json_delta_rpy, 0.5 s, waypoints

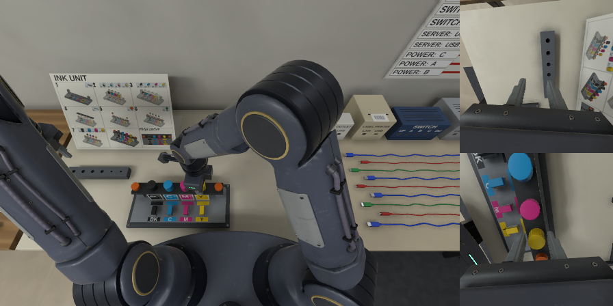R 327 96 907, -1 -1 -100, 99 -11 0, 38. L 379 526 972, 0 0 -100, 98 -18 0, 38. Base. Head 0 57. Camera 42 2 1545, 54 0 -84, 0 -100 0

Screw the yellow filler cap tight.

{"right": {"position": {"x": 0.9, "y": -0.1, "z": -0.3}, "rotation": {"roll": 0.4, "pitch": 0.0, "yaw": 64.8}}, "left": {"position": {"x": -0.2, "y": 0.0, "z": 0.1}}}
